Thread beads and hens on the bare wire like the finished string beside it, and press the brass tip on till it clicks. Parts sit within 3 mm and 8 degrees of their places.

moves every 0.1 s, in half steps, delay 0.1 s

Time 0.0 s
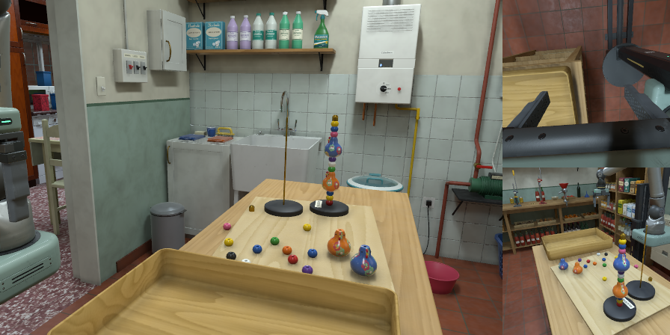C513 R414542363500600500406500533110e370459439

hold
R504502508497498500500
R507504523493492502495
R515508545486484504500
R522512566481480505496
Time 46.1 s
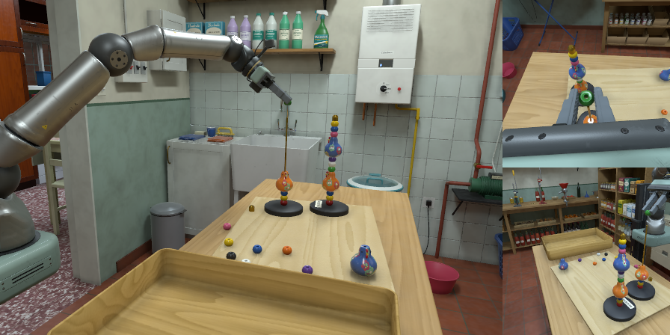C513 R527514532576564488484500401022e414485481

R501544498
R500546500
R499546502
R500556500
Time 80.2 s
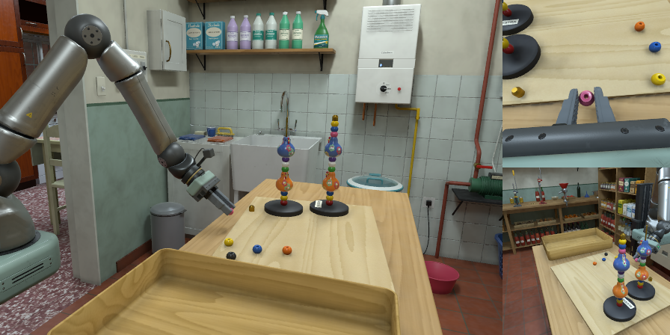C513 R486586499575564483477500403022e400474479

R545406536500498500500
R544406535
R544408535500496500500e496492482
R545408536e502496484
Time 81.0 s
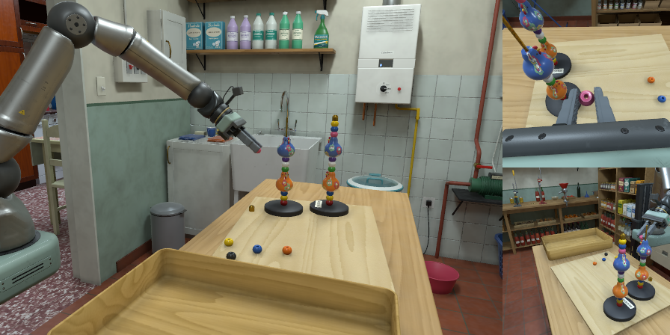C513 R505544515575564485480500402022e396470473

R553414539500498500500
R555416541500498500500
R556418542501496498500
R556426542
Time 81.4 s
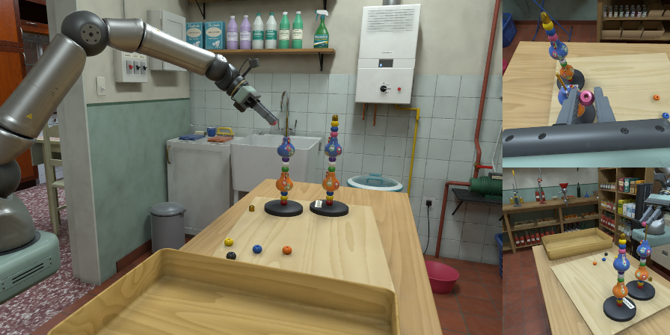C513 R517525524575565486482500402022e403475476

R545446533
R529466521
R514482511500498497500
hold
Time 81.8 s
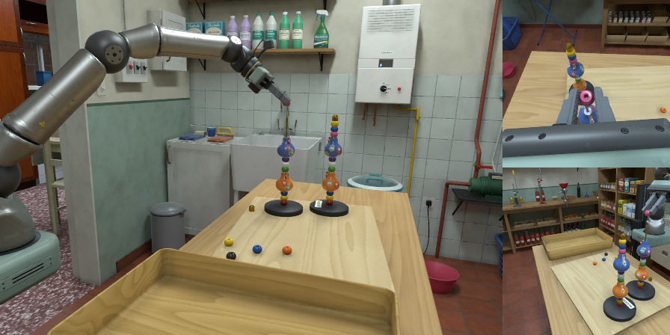C513 R526513531575565487483500401022e412484482

hold
hold
R500514500
R500530500
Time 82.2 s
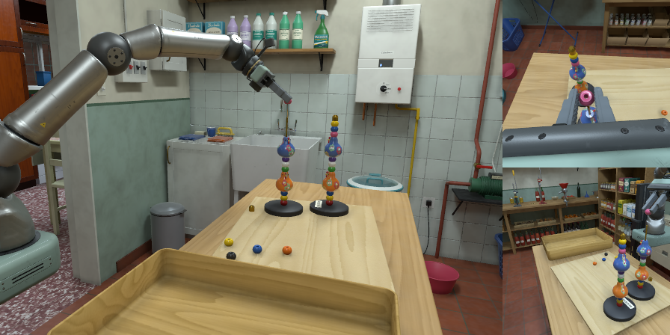C513 R527512532576564488484500401022e412484483

R501542498
R501544498
R500542500
R499538502
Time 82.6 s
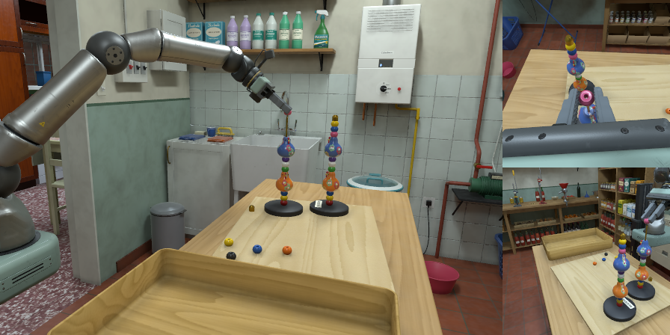C513 R527520532576564488484500401022e412484482

R500552500
R500566500
R500556500
R500536500
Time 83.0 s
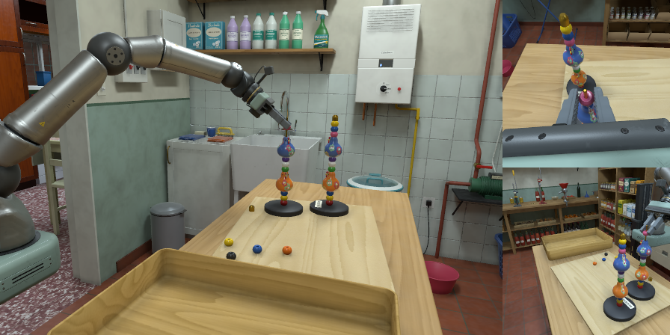C513 R527532532576564488484500401022e412484483

R500516500
hold
R500500500
hold
R500500500500500500522
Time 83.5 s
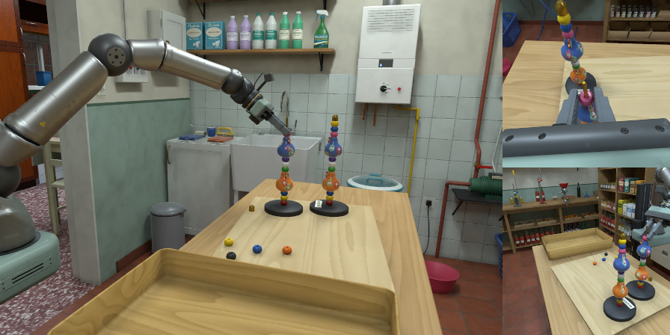C513 R527537532576564488484500401022e412485484

hold
hold
hold
R497498500e503500492
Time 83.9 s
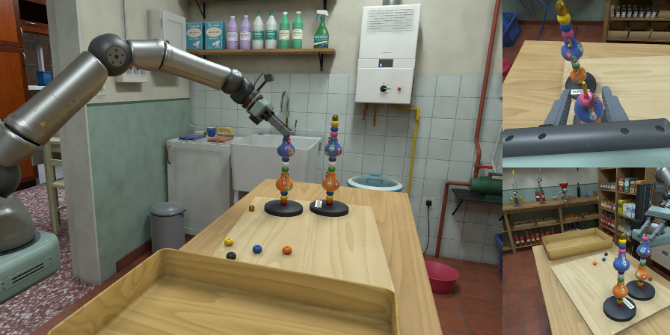C513 R527537532576564488484500401044e412485484

R484496500
R469492501500502500500
R447496493500506500500
R436508477499510502500
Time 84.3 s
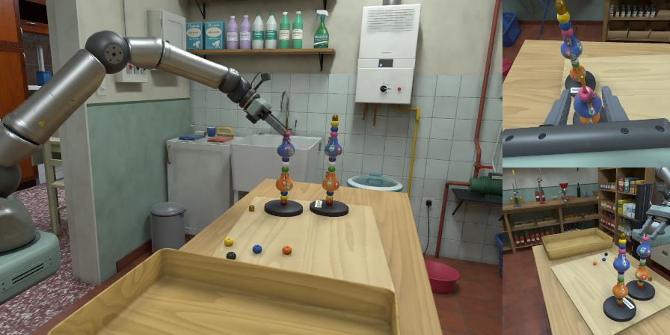C513 R523536532576564488484500401044e410483482

R446528449499516502500
R464550426500522500500
R476560415500526500500
R478560411500526500500
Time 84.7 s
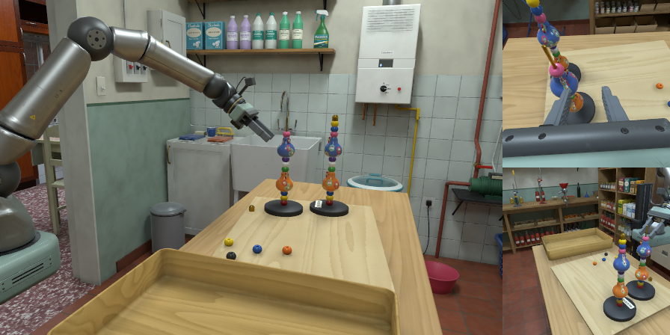C513 R512542522574564479472500404044e402476480

R480560413500526500500
R481562411500528503500
R481562411499528502500
R484560411500526500500
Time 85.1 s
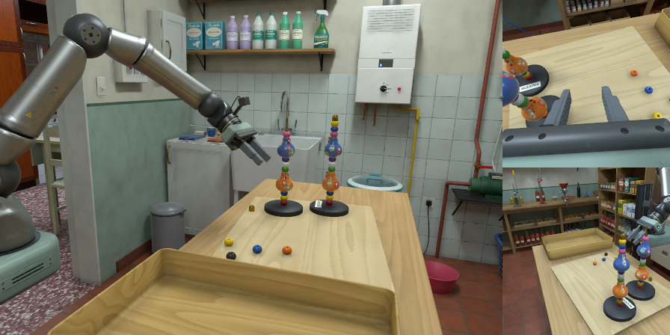C513 R508555502568564465453500411044e401475479

R484558414500526500500e517508491
R484558411499526502500
R486560412499526502500
R487560413500526500500
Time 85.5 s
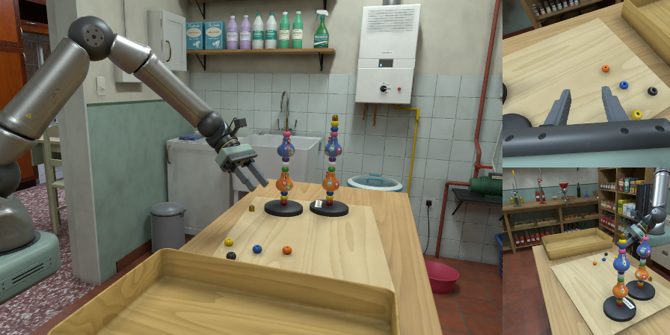C513 R504568482559564452437500423044e405477477

R489558414500526500500
R489552417500524500500
R491540437500518500500
R496524463500510500500
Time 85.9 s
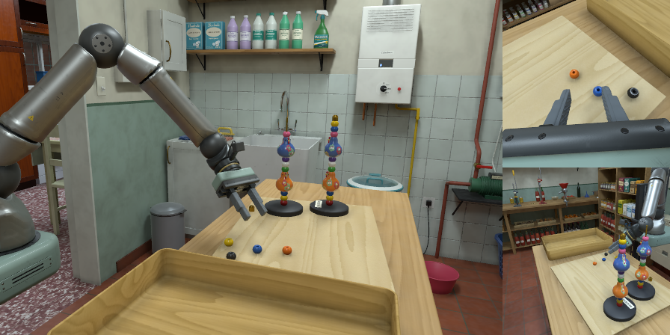C513 R502581463549564441423500436044e411481477

R498510483
R499504494500502500500
hold
hold
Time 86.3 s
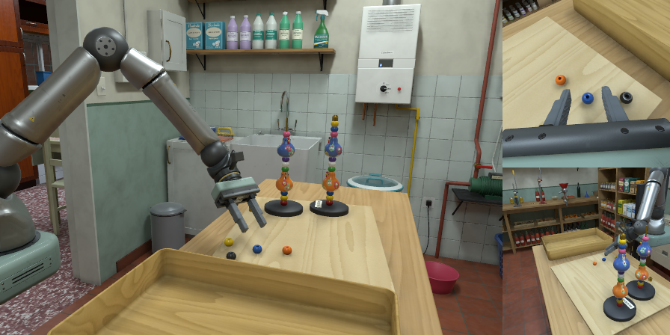C513 R501584458546564439420500440044e413482477

R502510497
R506524492
R511542486
R514552483
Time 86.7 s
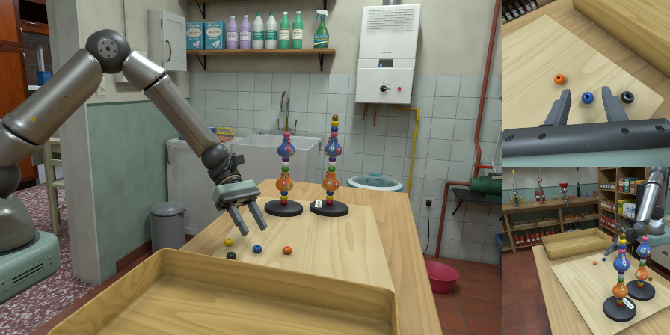C513 R502587457546564439420500440044e414484477

R510542487
R502526494
R500512500
hold
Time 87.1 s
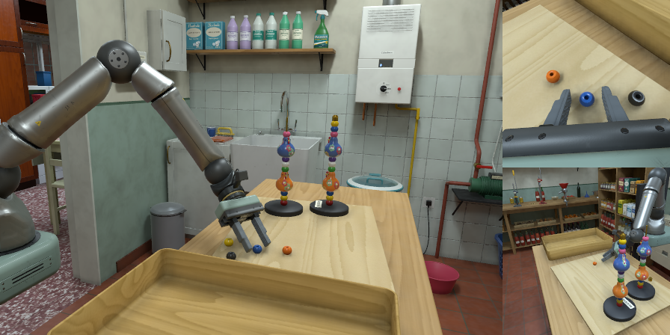C513 R504596455546564438420500440044e419489479

R500500500
R498500499500500500460
R500500500500500500460
R500500500500500500460
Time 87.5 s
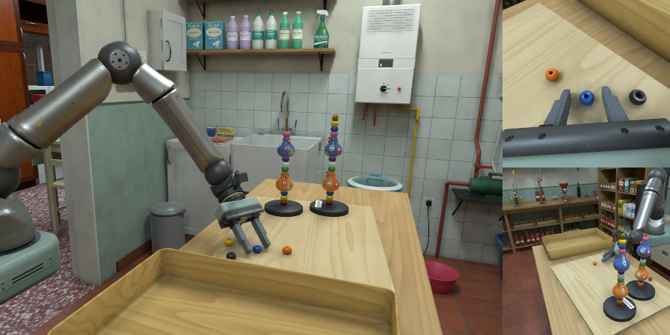C513 R504596455546564438420500440043e419490479

R500500500500500500490
R500498500500500500490
R500482500500500500490
R500462503e486478482
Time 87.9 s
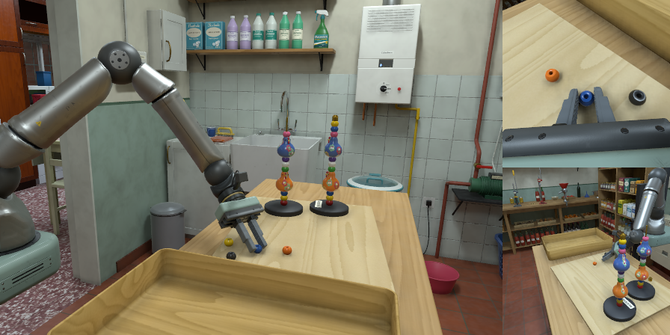C513 R504596455546564438420500440022e419490479

R505438517500494500500
R510416533500490500500
R512410553500484500500
R517414565500480500500
